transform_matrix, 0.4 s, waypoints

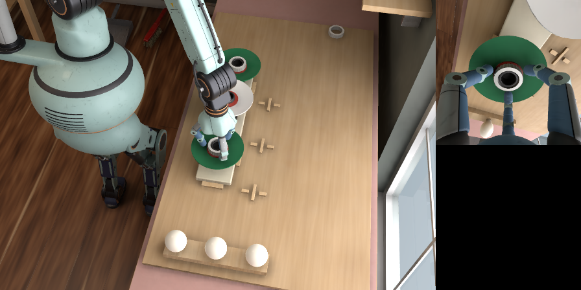R -238 -437 103, 0 -1 -100, 1 -100 1, 62, tips 0 -39 147, 34 19 146, -34 19 146. Base. Camera -1001 -625 1187, 57 14 -81, 23 -97 -1
matrix: 1.000 0.005 0.003 -0.238 0.005 -1.000 -0.010 -0.437 0.003 0.010 -1.000 0.103; gripper: 0.062; thumb: 0.000 -0.039 0.147; index: 0.034 0.019 0.146; middle: -0.034 0.019 0.146
base: 0.000 0.000 0.000

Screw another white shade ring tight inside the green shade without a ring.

matrix: 0.993 -0.122 0.002 -0.238 -0.122 -0.992 -0.010 -0.437 0.003 0.010 -1.000 0.103; gripper: 0.049; thumb: 0.000 -0.032 0.146; index: 0.029 0.017 0.146; middle: -0.029 0.017 0.146
